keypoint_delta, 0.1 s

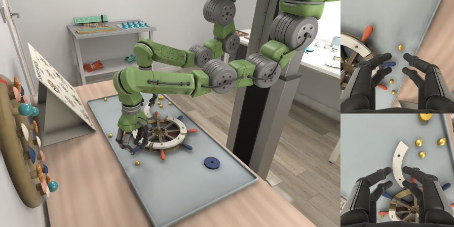R -99 568 995, 0 100 -1, 100 0 -2, 23, tips 18 -20 147, 18 19 147, -18 20 147, -18 -20 147. L -113 559 658, 0 100 0, -71 0 -71, 25, tips 19 21 146, 18 -20 147, -18 -20 147, -18 20 146. Base. Camera 630, 1 54 84, 100 -3 0

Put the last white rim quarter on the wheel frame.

R499506503496501499505501503t500500500i500500500m500500500r500500500 L500500500503501503497501497t500500500i500500500m500500500r500500500 B500500500
